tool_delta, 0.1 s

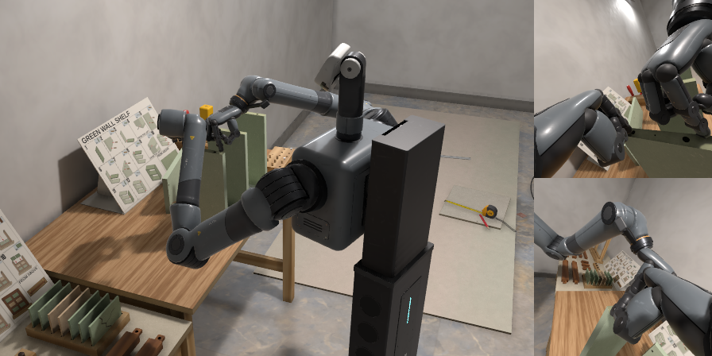R -160 776 1595, -16 93 -32, -85 -29 -44, 0, tips 31 40 81, 23 38 120, 6 44 75, -13 40 67. L -258 776 1624, 11 93 35, 28 31 -91, 0, tips 23 -43 81, 23 -47 124, 6 -44 75, -13 -40 67. Base. Camera 1092, -1 48 88, 100 1 0

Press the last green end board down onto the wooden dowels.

R496498519502502500500t500497499i502521507m500500501r500499500 L497502518497501500500t500499500i500499500m500500500r500500499 B500500500
